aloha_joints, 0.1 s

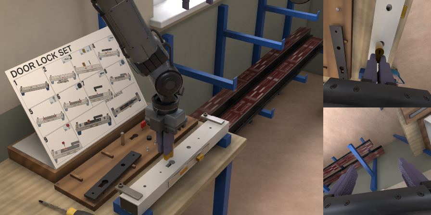R joints 30 -11 -23 78 6 -110 19, 546 -24 1225, 0 0 -100, 0 100 0, 94. L joints 42 77 -117 115 -19 -34 -143, 141 386 1015, 0 0 -100, -94 -35 0, 9. Torso joints 771. Base. Camera -653 919 1719, 71 -47 -52, -55 -83 0
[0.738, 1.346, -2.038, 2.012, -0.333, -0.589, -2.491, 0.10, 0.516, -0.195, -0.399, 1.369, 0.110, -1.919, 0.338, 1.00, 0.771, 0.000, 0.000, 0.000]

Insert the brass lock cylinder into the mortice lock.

[0.716, 1.340, -2.049, 1.997, -0.294, -0.587, -2.511, 0.00, 0.516, -0.195, -0.400, 1.369, 0.110, -1.919, 0.338, 1.00, 0.771, 0.000, 0.000, 0.000]
